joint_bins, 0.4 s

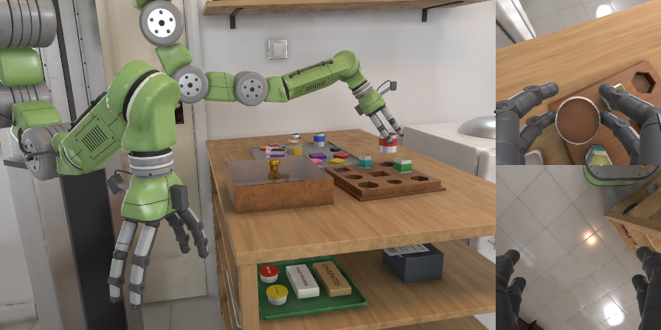R joints 10 -22 70 69 110 160 9, 451 -266 927, 0 0 -100, -1 100 0, 126, tips 18 -74 147, 18 74 147, -18 74 147, -18 -74 147. L joints 43 20 50 35 41 -88 89, 611 602 974, 55 16 -82, 28 -96 0, 44, tips 18 30 147, 18 -30 147, -18 -33 147, -18 33 147. Torso joints 728. Base. Camera 830 -648 1226, -49 83 -27, 87 50 -4

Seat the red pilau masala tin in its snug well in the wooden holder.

128 128 128 128 128 128 128 255 128 128 128 128 128 128 128 128 128 128 128 128 128 129 121 127 125 136 123 90 128 128 128 128 128 128 128 130 128 128 127 128 128 128 128 128
